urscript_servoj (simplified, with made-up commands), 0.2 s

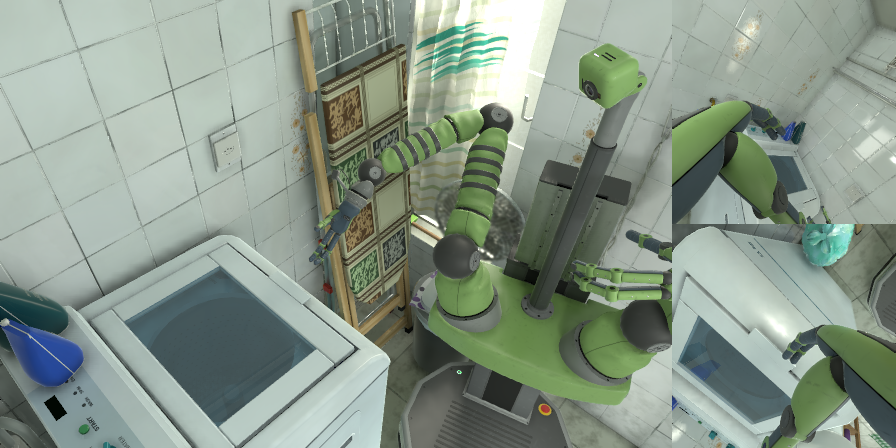R joints 12 -61 -51 143 -22 31 120, 207 -577 1182, 99 -12 -5, -6 -14 -99, 118, tips 15 -28 141, 23 110 144, 6 110 144. L joints -58 -7 -31 85 40 62 14, 398 42 1633, -37 -86 -35, -90 42 -8, 118, tips 15 27 141, 23 -110 144, 6 -110 144. Torso joints 533. Camera 1052 -52 2201, -63 -35 -69, -47 88 -1
right: servoj([0.2095, -1.0608, -0.8969, 2.4938, -0.3779, 0.5431, 2.1018])
right: rq_move(0)
right: set_thumb([0.015, -0.028, 0.141])
right: set_index([0.023, 0.110, 0.144])
right: set_middle([0.006, 0.110, 0.144])
left: servoj([-1.0121, -0.1273, -0.5379, 1.4867, 0.6966, 1.0835, 0.2495])
left: rq_move(0)
left: set_thumb([0.015, 0.027, 0.141])
left: set_index([0.023, -0.110, 0.144])
left: set_middle([0.006, -0.110, 0.144])
set_torso([0.533])

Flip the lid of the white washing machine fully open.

right: servoj([0.1022, -1.0515, -1.1556, 2.5323, -0.3974, 0.3386, 2.0998])
left: servoj([-1.0121, -0.1270, -0.5378, 1.4859, 0.6963, 1.0838, 0.2501])
